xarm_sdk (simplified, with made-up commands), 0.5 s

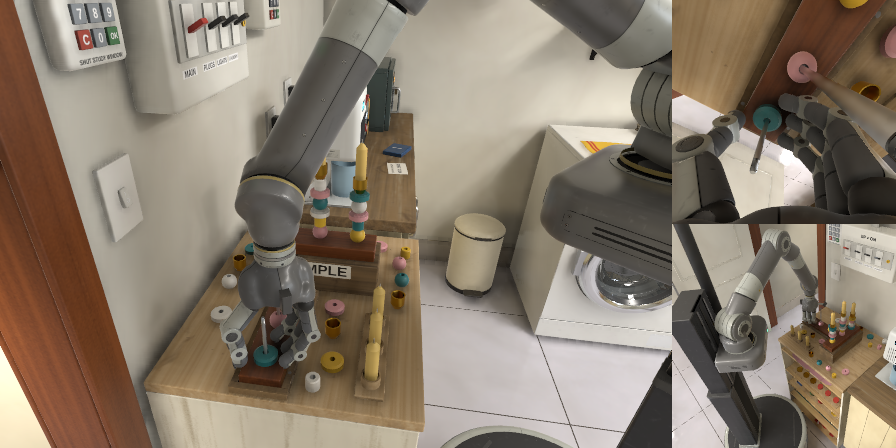R 394 453 50, 1 1 -100, -35 -94 -1, 55, tips 0 -66 176, 30 2 172, 0 13 177, -30 2 172. Base. Camera -44 728 564, 65 -59 -48, -66 -75 2
arm.set_servo_cartesian([393.8, 453.5, 50.3, -179.4, -0.2, -20.5])
arm.set_gripper_position(306)
arm.move_thumb(0.0, -65.5, 175.7)
arm.move_index(30.3, 1.9, 172.3)
arm.move_middle(0.0, 12.6, 177.0)
arm.move_ring(-30.3, 2.0, 172.3)
base.move(0.0, 0.0, 0.0)

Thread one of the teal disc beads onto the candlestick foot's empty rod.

arm.set_servo_cartesian([393.4, 452.9, 76.1, -179.4, -0.2, -20.5])
arm.set_gripper_position(305)
arm.move_thumb(0.0, -49.6, 175.9)
arm.move_index(30.3, 27.9, 178.3)
arm.move_middle(0.0, 27.7, 178.6)
arm.move_ring(-30.3, 28.0, 178.3)
